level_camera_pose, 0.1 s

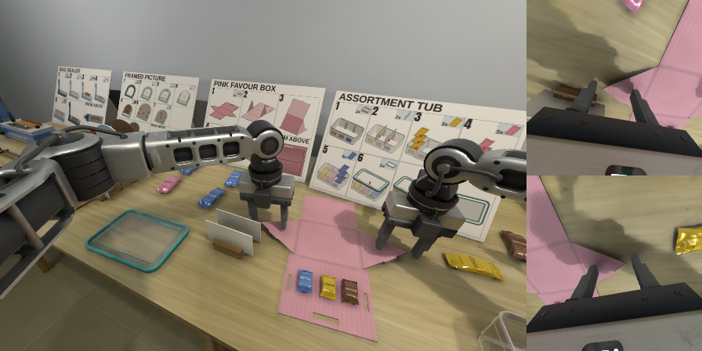R 283 372 297, -6 100 1, 96 6 -26, 60. L 14 371 371, 6 100 -2, 96 -7 -26, 60. Base. Camera 402, 0 55 84, 100 0 0
R571593324494600501596506474060 L504593343506600498596493474060 B500500500

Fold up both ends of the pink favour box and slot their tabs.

R570596325 L505595342506600498596493474060
